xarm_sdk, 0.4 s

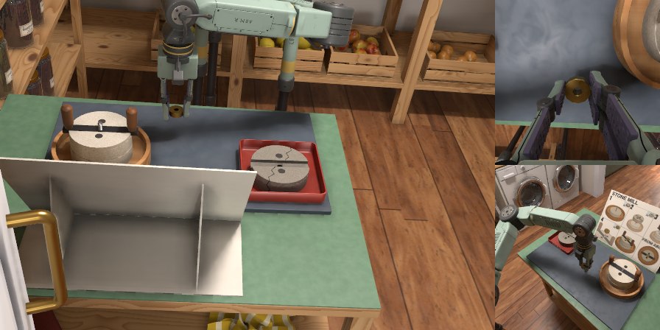R 662 -89 96, 0 0 -100, 23 -97 0, 31. Camera 1773 158 886, -77 -5 -64, -14 99 10
arm.set_servo_cartesian([661.8, -88.6, 96.5, 179.9, -0.1, 13.5])
arm.set_gripper_position(217)

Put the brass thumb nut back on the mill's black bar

arm.set_servo_cartesian([693.3, -123.7, 171.9, 179.9, -0.1, 13.0])
arm.set_gripper_position(141)
